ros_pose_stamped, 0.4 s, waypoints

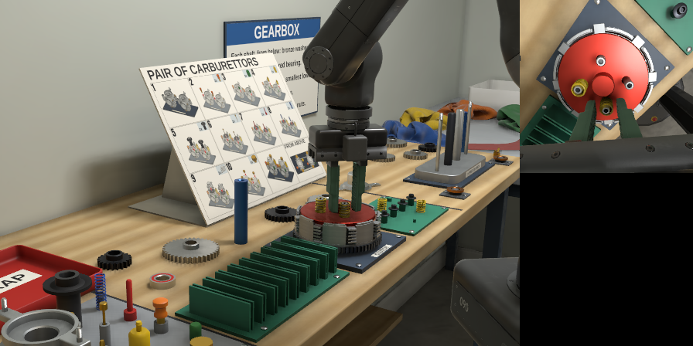R 284 -280 76, 0 0 -100, -100 -8 0, 26. Base. Camera 544 720 394, -12 -96 -26, -99 12 1
pose: {position: {x: 0.2843, y: -0.2797, z: 0.0762}, orientation: {x: -0.734, y: 0.680, z: 0.002, w: 0.001}}
gripper: {position: 0.0262}
base: {forward: 0.0000, left: 0.0000, turn_left: 0.000}

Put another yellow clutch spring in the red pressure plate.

pose: {position: {x: 0.2848, y: -0.2802, z: 0.0839}, orientation: {x: -0.734, y: 0.680, z: 0.002, w: 0.001}}
gripper: {position: 0.0316}
base: {forward: 0.0000, left: 0.0001, turn_left: 0.000}
